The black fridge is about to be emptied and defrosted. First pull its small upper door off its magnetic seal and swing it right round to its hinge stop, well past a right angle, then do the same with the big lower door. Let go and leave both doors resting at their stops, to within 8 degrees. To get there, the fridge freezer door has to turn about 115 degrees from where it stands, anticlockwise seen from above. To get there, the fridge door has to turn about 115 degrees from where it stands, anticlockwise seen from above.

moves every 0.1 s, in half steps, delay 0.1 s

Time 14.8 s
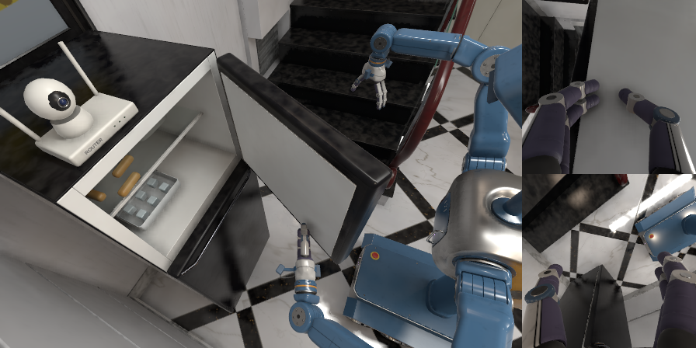C554 R593671467499600500555500417126t500425646i512574647m488574647e664615419 L517682331508498600499400498026t500522645i512479647m488479647e573643229

L549498573497504500500
L545498574497504500500
L542498574
L539496574498502501500
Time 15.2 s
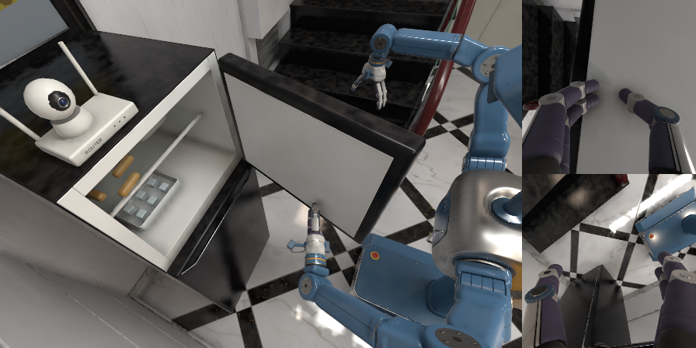C554 R593671467499600500555500417126t500425646i512574647m488574647e664615419 L527682348511500599499400500026t500522645i512479647m488479647e572629248

L535498575
L532498574
L528498573500500500500
L524498571
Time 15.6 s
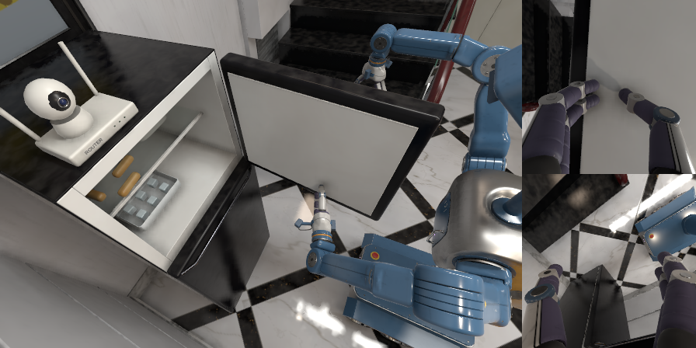C554 R593671467499600500555500417126t500425646i512574647m488574647e664615419 L533682364512501599499400501026t500522645i512479647m488479647e574621273

L524498571
L523500569
L519500567501502502500
L516500564
